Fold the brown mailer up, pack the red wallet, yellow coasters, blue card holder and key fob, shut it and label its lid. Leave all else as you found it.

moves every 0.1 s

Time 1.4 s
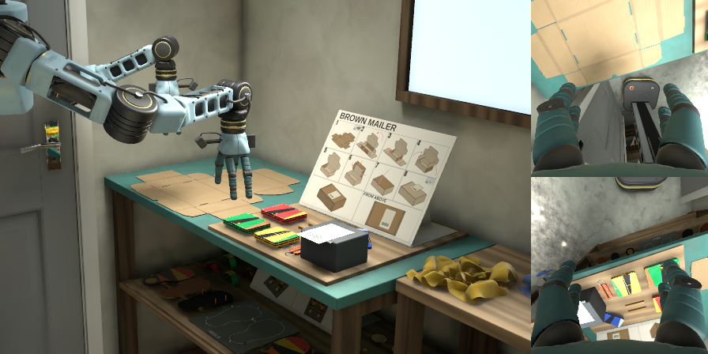C516 R484629683500600500466500594112t519434631i519566631m481566631r481434631e433575625 L432616783500600500534500406111t519566631i519434631m481434631r481566631e360588784

R499499499 L499499499
R499502499 L499502499
R499507499e500507502 L499507499e502507500
R498515500e500516502 L499515499e502516500
R498523500e500524502 L499523499e501524500
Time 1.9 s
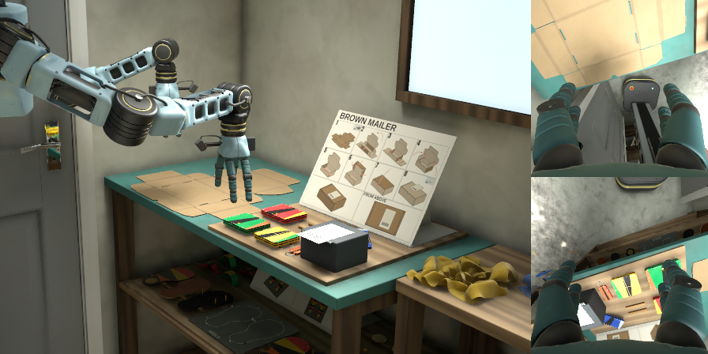C516 R483632683500600500466500594112t519434631i519566631m481566631r481434631e433577625 L432618783500600500534500406111t519566631i519434631m481434631r481566631e360590784

R499530500e500527503 L499530500e500527499
R499531499e499527503 L499531500e500527499
R499527499e500526502 L499528499e501526499
R499525499e500526502 L499525499e501526499
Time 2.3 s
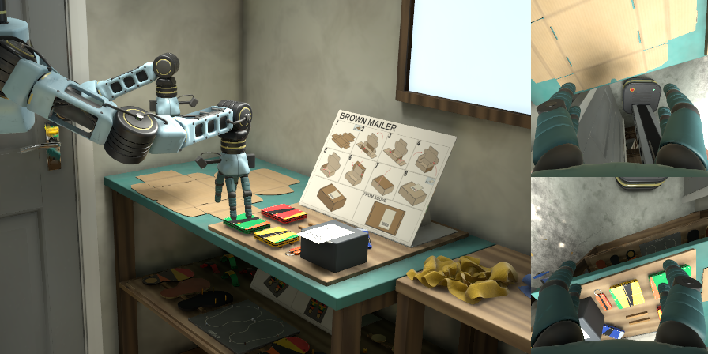C516 R483643683500600500466500594112t519434631i519566631m481566631r481434631e433587625 L432629783499600500534500406111t519566631i519434631m481434631r481566631e359600784

R499525499e500526502 L498525499e502526499
R499525499e500525502 L499524500e501525500
R499525499e500525502 L499525499e501525500
R499524499e500525502 L499524499e502525500
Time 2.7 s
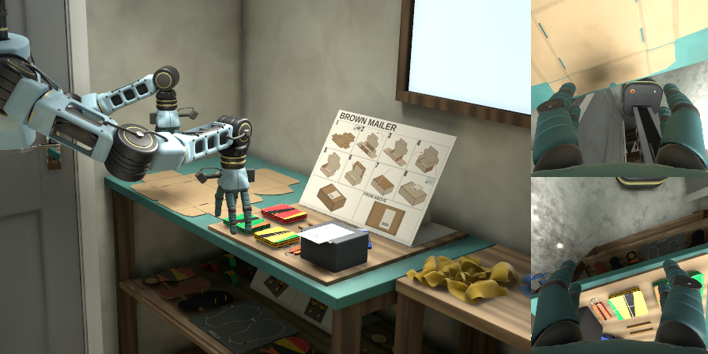C516 R484652683500600500466500594112t519434631i519566631m481566631r481434631e433596625 L432638783500600500534500406111t519566631i519434631m481434631r481566631e360609784

R499521500e501524501 L499521499e503524500
R499513500e501518501 L499513500e503518500
hold
hold
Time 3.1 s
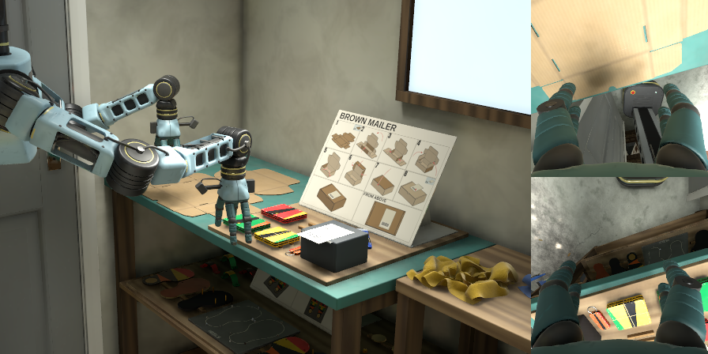C516 R484657683500600500466500594112t519434631i519566631m481566631r481434631e433603625 L432644783500600500534500406111t519566631i519434631m481434631r481566631e360616784

hold
hold
hold
L499500499
R499500499t500495498i500505498m500505498r500495498 L499500499
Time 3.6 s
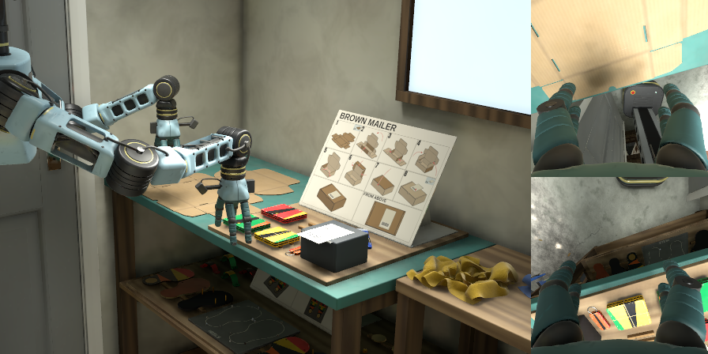C516 R484657683500600500466500594112t519434631i519566631m481566631r481434631e433603625 L432644783500600500534500406111t519566631i519434631m481434631r481566631e360616784

Rt500485493i500515493m500515493r500485493
Rt500477486i500523486m500523486r500477486
Rt500478484i500523484m500523484r500477484
Rt500486488i500516487m500516487r500484487
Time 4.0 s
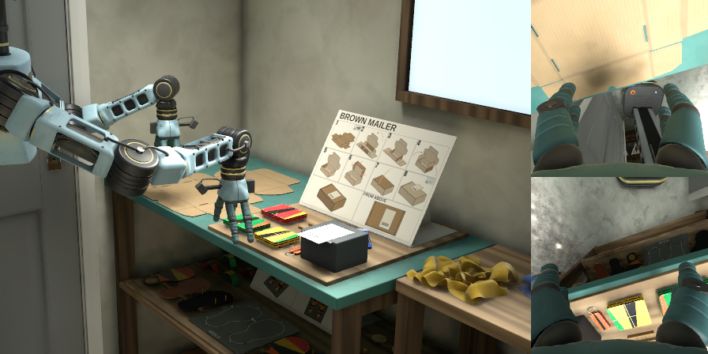C516 R484657683500600500466500594112t519412619i519586620m481586620r481414620e433603625 L432644783500600500534500406111t519566631i519434631m481434631r481566631e360616784

Rt500493494
hold
hold
R498498499500498500500i500502498m500502498r500498498 L506499491500505500500t500499500i500501500m500501500r500499500e507495501
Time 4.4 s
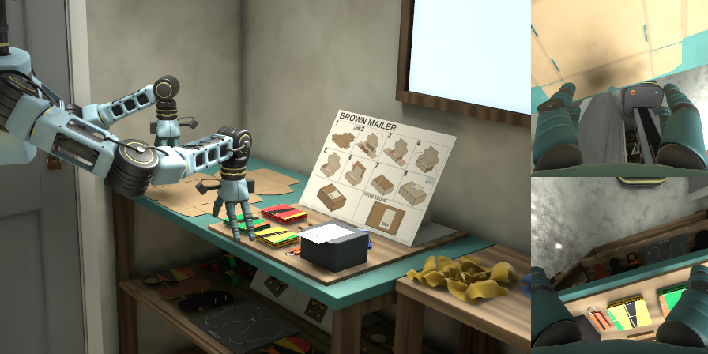C516 R484657683500600500466500594112t519405613i519592615m481592615r481408615e433603625 L432644783499600500534500406111t519566631i519434631m481434631r481566631e360616784

R498496499499495501500t500501501i500502499m500502499r500498499 L513498483500509500500t500494502i500509503m500509503r500491503e513490501
R498495499498492502500 L521496473500515500500t500496500i500504500m500504500r500496500e520484501
R498494498498491502500t500502501i500500499m500500499r500500499 L525496468500518500500t500493502i500512503m500512503r500488503e525480499
R498493498498490502500i500499500m500499500r500501500 L528496464500520499500t500498499i500501499m500501499r500499499e528478497
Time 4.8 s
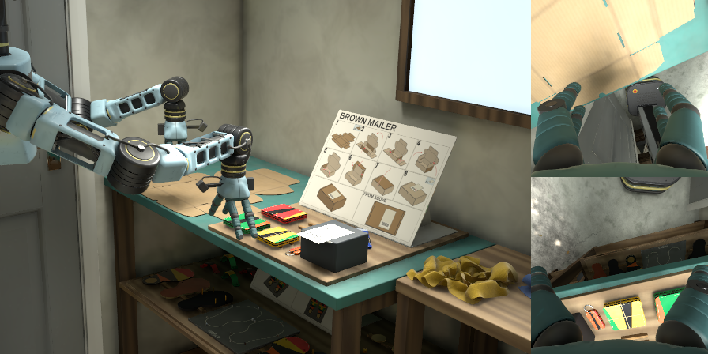C516 R483656683498600498457501590112t519407614i519593614m481593614r481407614e434602626 L439643774499600500516501401101t519560632i519442633m481442633r481558633e366611784

R498492498497490502500t500499499i500500499m500500499r500500499 L528495464500520499500t500498499i500501499m500501499r500499499e529477494
R498492498497489502500t500499500i500499501m500499501r500501501 L528495464500520499500t500499499i500499498m500499498r500501498e530480488
R497493498497489502500t500501500 L528495464499520499500t500497500i500501499m500501499r500499499
R497493498497489502500t500502502 L527496466499521499500t500496499i500503499m500503499r500497499
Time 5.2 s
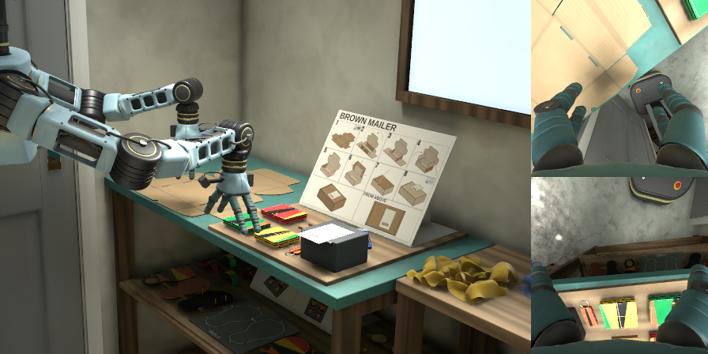C516 R483653682496600494446503584112t519408615i519591615m481591615r481409615e435600627 L450642761499600500491500400098t519557632i519443631m481443631r481557631e376604781

R497493499498490503500t500501500 L524496469500522499500t500496500i500504500m500504500r500496500
R497492499498490503500t500501500i500494504m500494504r500506504 L518497476500522499500t500499500
R498492499497490502500t500502501i500498501m500498501r500502501 L512497483500522499500t500492501i500513501m500513501r500487501
R498492499497489502500t500503502i500494504m500494504r500506504 L507498489500523499500t500498500i500502500m500502500r500498500
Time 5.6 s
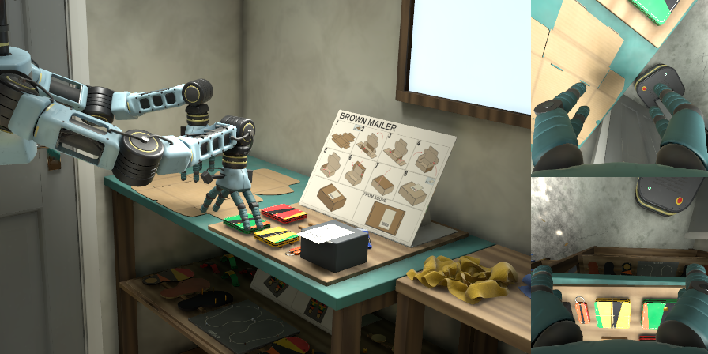C516 R482651682494599490435504576112t519411617i519588617m481588617r481412617e436598628 L457641753499600500465500406084t519551632i519450632m481450632r481550632e384601774

R497493499497489502500t500499500i500501500m500501500r500499500 L505498492500523499500t500495501i500507501m500507501r500493501
R497493499497489502500t500499499i500501499m500501499r500499499 L504499493500523500500t500502499i500497499m500497499r500503499
R497492499497490502500t500501500i500501499m500501499r500499499 L504499494499523500500
R497492499497490502500 L503499494499523500500t500502499
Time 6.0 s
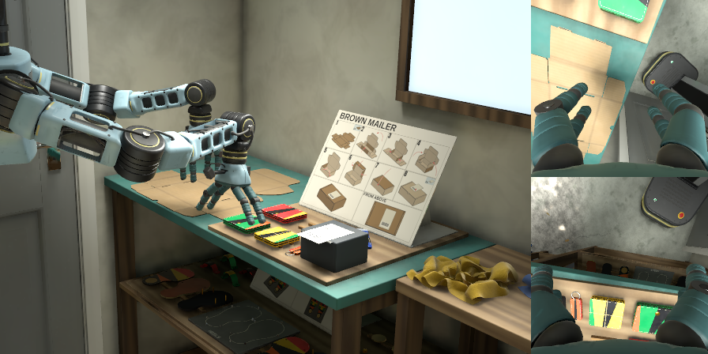C516 R482648682493599486426504567112t519413618i519588617m481588617r481412617e436596630 L459641751499600500440500420086t519552631i519449631m481449631r481551631e386599772

R497493499498490503500 L503499495500522500500
R497493498497489503500i500499500m500499500r500501500 L502498495500522499500
R497493498497489502500t500499500i500499501m500499501r500501501 L502499496500522499500t500499500
R497492499497490502500 L502499496500523500500
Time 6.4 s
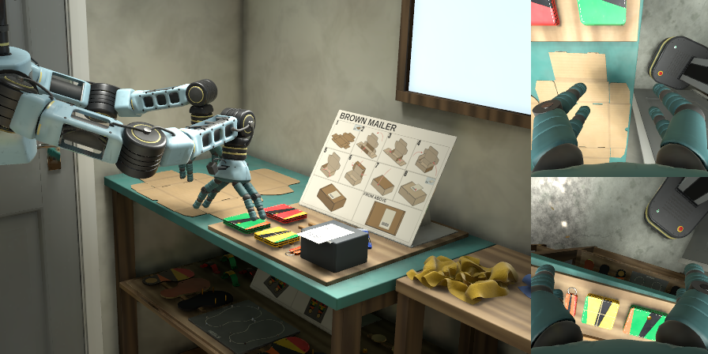C516 R481646681492598482417504556112t519413619i519587618m481587618r481413618e437595631 L460641749500600500420500440087t519552631i519448631m481448631r481552631e387598772

R497492499498490502500t500501500i500499500m500499500r500501500 L502499496500523500500t500498500i500502500m500502500r500498500
R497493499498490502500t500501500 L502499495500523500500t500499500i500501500m500501500r500499500
R497493499497489502500t500500499i500500499m500500499r500500499 L502499496500522500500
R497493499497489502500t500501500i500499500m500499500r500501500 L501499496500522500500
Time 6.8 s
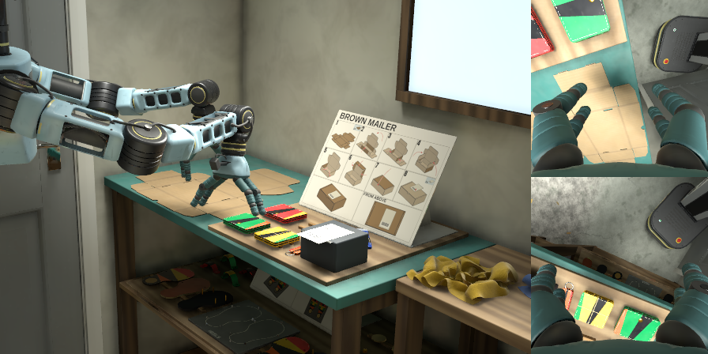C516 R481644681492597478411503546112t519415619i519584620m481584620r481416620e437593632 L461641748500600500408500461085t519550631i519449631m481449631r481551631e388596770

R497492499497489503500 L501499497500523500500
R497492499498490503500 L501499497500523499500
R497492498497490502500t500499500i500501500m500501500r500499500 L501498497500523499500
R497493498497490502500 L501498496500522500500
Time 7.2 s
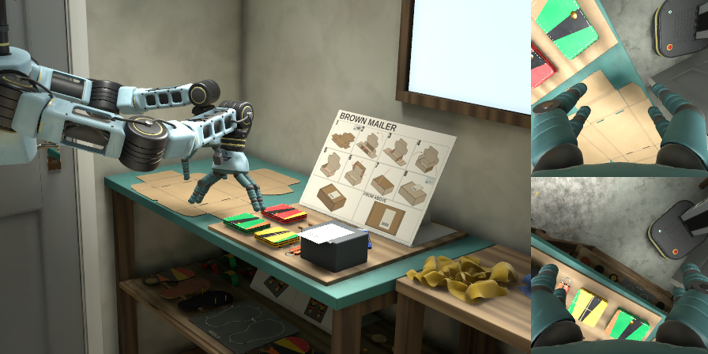C516 R480641680492596473405502533112t519416620i519584620m481584620r481416620e438592633 L462640747500600500400500492085t519550631i519449631m481449631r481551631e389595770

R497493499497489502500i500501500m500501500r500499500e503491504 L501499496500522500500i500501500m500501500r500499500e505492498
R497494499498490502500t500501500i500499500m500499500r500501500e503490503 L501500497500520500500
R498494499498492502500i500499500m500499500r500501500e502489502 L501499498500516500500
L500499499500510500500
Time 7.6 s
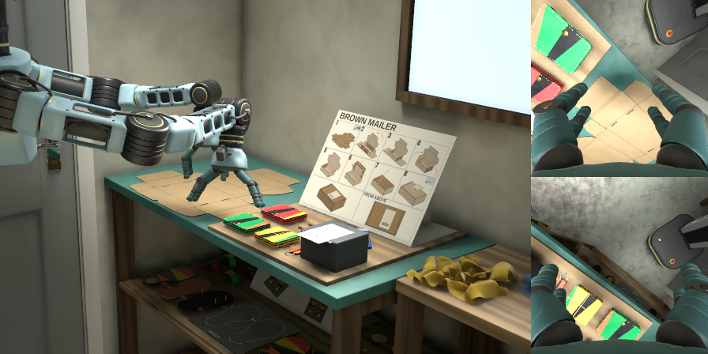C516 R480639680493595470402500522112t519417621i519583620m481583620r481417620e438589634 L463640746500600500401500515084t519550631i519450631m481450631r481550631e390593770

hold
hold
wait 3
R497499499 L498499500
L497498500
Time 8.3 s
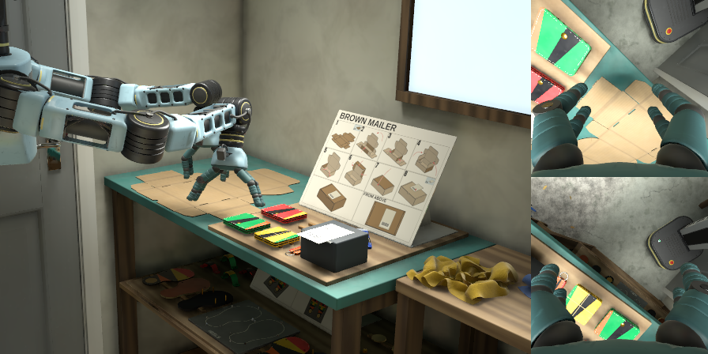C516 R479639680493595470402500521112t519418621i519583621m481583621r481417621e439588634 L463640746500600500402500518084t519550631i519450631m481450631r481550631e390593770

hold
hold
hold
hold
B501497505
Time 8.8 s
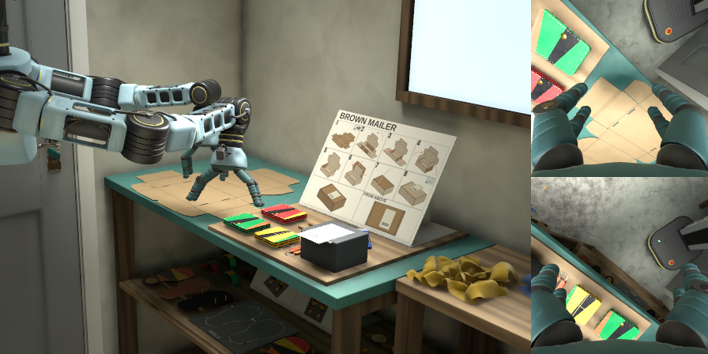C516 R479639680493595470402500521112t519418621i519583621m481583621r481417621e439588633 L462640746500600500402500518084t519550631i519450631m481450631r481550631e390593770

B503493515
L499500499 B505487526
B507482536
B509477545
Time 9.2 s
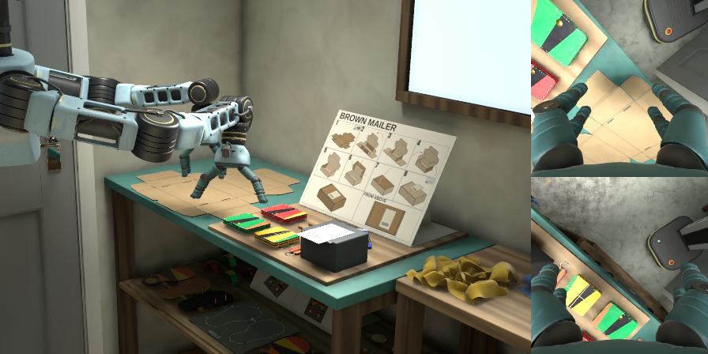C516 R482639686495595469401500514112t519418621i519583621m481583621r481417621e445588637 L461640751500600500401500510084t519550631i519450631m481450631r481550631e387593770

B510473554
B512470562
B514467568
B515465572
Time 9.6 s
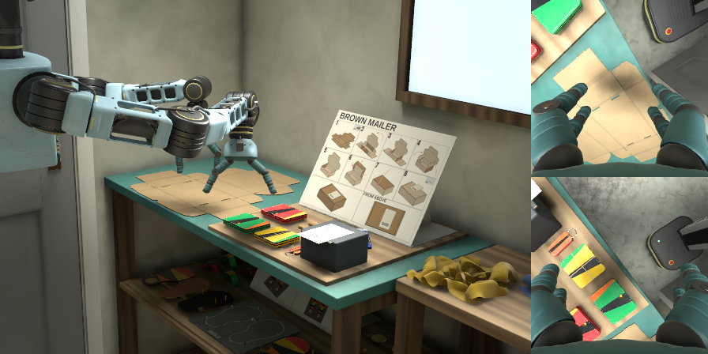C516 R488639702501595469400500496112t519418621i519583621m481583621r481417621e461588648 L455640762500600500400500492084t519550631i519450631m481450631r481550631e379593767

B516463576
B516462578
B516462578
R498499499 B516462577
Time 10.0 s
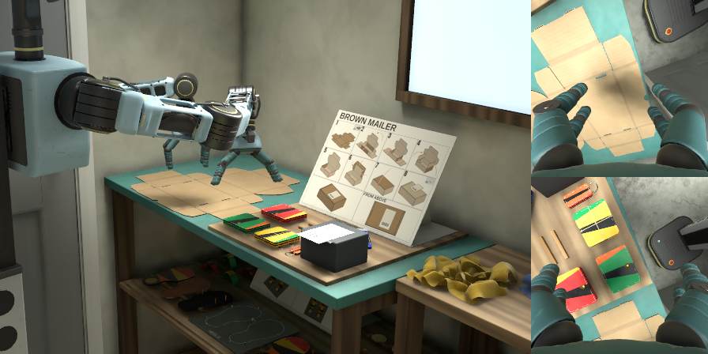C516 R491639725508595470404499472112t519418621i519583621m481583621r481417621e477588665 L445640775500600500405500469084t519550631i519450631m481450631r481550631e369593762

B516463575
B515465572
B513468566
B512471559
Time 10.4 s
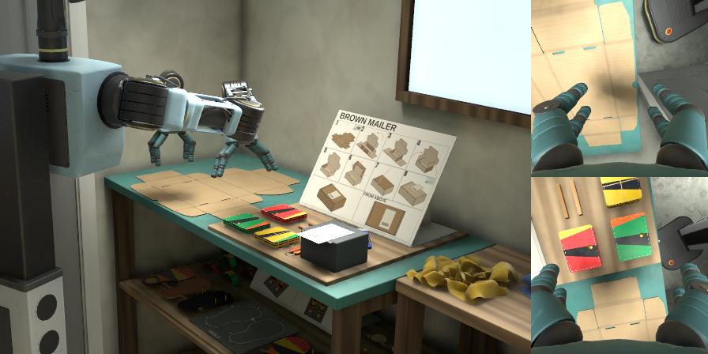C516 R489639746514595472412499452112t519418621i519583621m481583621r481417621e488588684 L433640785500600500414500449084t519550631i519450631m481450631r481550631e362593756

B510475551
B508479543
B506484533
B505489523
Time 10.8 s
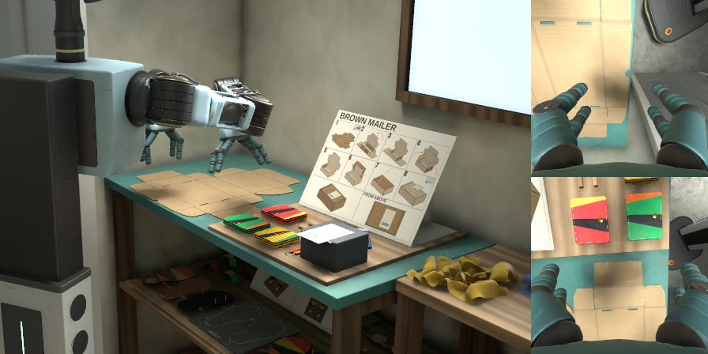C516 R485639758518595475419499441112t519418621i519583621m481583621r481417621e493588697 L425640789500600500422500438084t519550631i519450631m481450631r481550631e358593751

B502494512
hold
hold
hold
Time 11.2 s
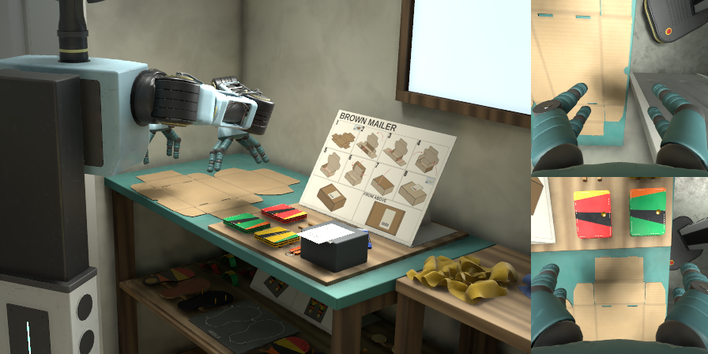C516 R484639760519595475421500439112t519418621i519583621m481583621r481417621e494588699 L423640790500600500423500436084t519550631i519450631m481450631r481550631e358593751

hold
hold
R500506499 L500499497502504500500
R499513499 L499498495504509499500
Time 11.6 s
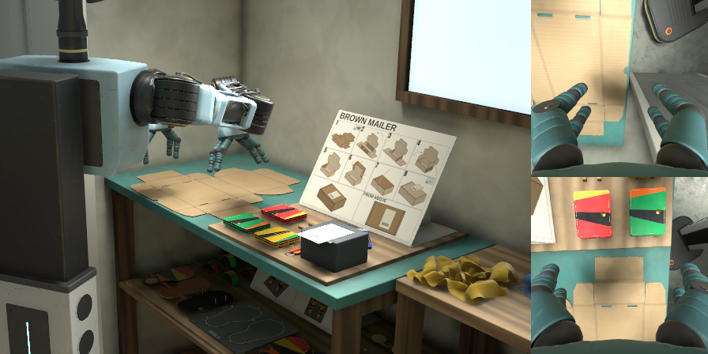C516 R484640760519595475421499439112t519418621i519583621m481583621r481417621e493588699 L423640790500600501422500437084t519550631i519450631m481450631r481550631e358593751

R499521499 L498498493506515498500
R499526500 L498498492507518498500
R499529501 L498498492508520498500
R499530501 L499498492509520498500
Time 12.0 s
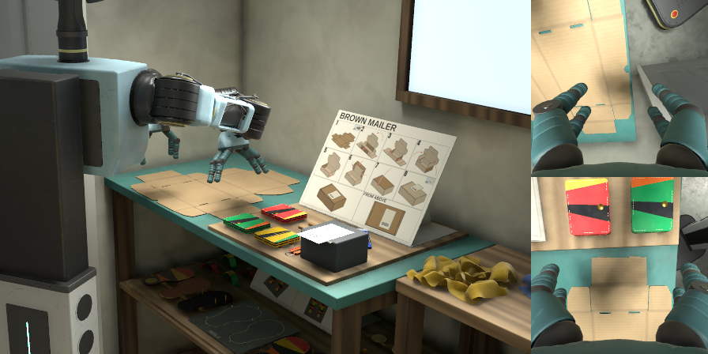C516 R484648760518595475421499439112t519418621i519583621m481583621r481417621e491592700 L423640788503600509411507454084t519550631i519450631m481450631r481550631e352595751

R499530501501499500500 L499498492508520498500
R499529500 L499498492508520498500
R499526500 L499498493507517498500
R499521500 L499498494505513498500
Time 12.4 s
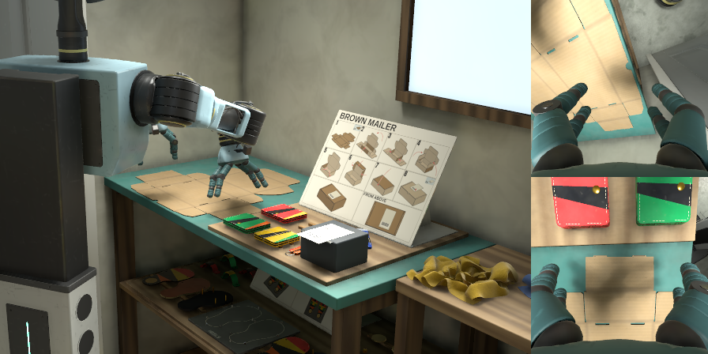C516 R484659761518595475421499439112t519418621i519583621m481583621r481417621e488595700 L423639786509598518403513478084t519550631i519450631m481450631r481550631e346596751

R499513500 L499499496503508499500
hold
hold
hold
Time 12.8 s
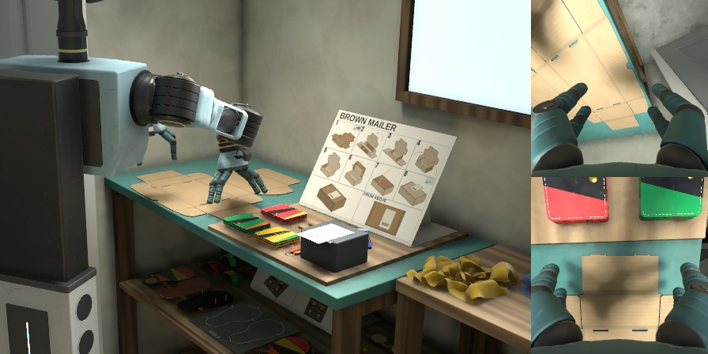C516 R484662762519595475421500439112t519418621i519583621m481583621r481417621e487597700 L423639785511597520402514485084t519550631i519450631m481450631r481550631e345596751

hold
R499511498t500498499i500501499m500501499r500499499 L500499497501503500500
R499522499 L499498496503506499500
R499527499 L499498495504510499500
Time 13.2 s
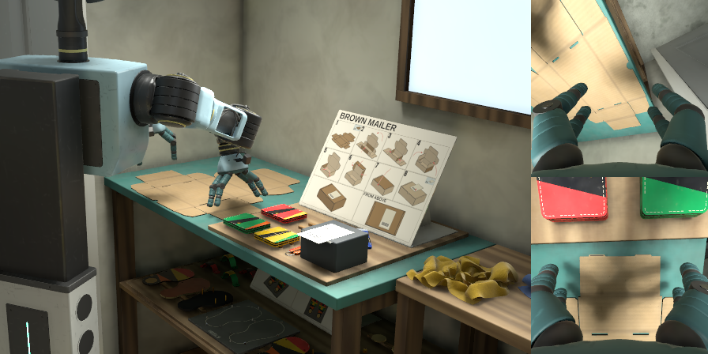C516 R484666761519595475421499439112t519417620i519582621m481582621r481418621e486598701 L423639784512597521402514488084t519550631i519450631m481450631r481550631e344596751

R499524500i500502499m500502499r500498499 L498499495505512499500
R499517499 L499499494505514498500
R499510499t500506504i500494504m500494504r500506504 L499499494506514498500
Rt500511507i500492505m500492505r500509506 L499498494506514498500
